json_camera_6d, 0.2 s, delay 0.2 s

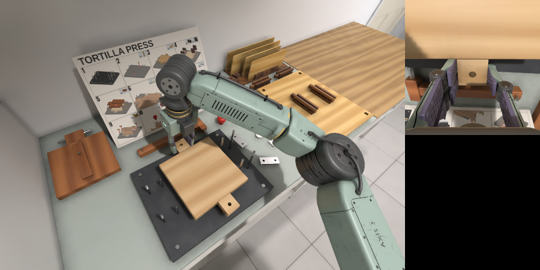R -66 28 599, -5 61 79, -80 45 -40, 39. Base. Camera 1444, 3 -63 -78
{"arm": {"position": [-0.066, 0.028, 0.599], "rotation": [0.598, 0.655, -0.462, -0.800, 0.450, -0.398], "gripper": 0.039}, "base": [0.000, 0.000, 0.000]}

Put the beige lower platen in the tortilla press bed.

{"arm": {"position": [-0.066, 0.030, 0.601], "rotation": [0.599, 0.650, -0.468, -0.799, 0.451, -0.397], "gripper": 0.000}, "base": [0.000, 0.000, 0.000]}
